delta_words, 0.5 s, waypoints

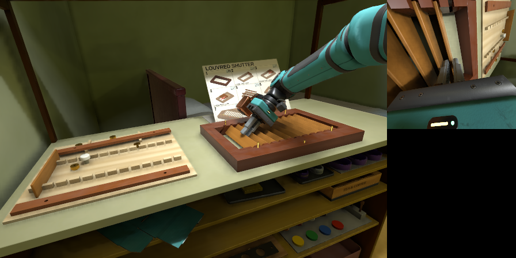R 174 304 698, -67 70 -22, -67 -71 -22, 10. Base. Camera 346, -2 37 93, 100 7 0

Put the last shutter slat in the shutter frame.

R left 18 up 59 near 5 tipright 1 open 10 B500500500
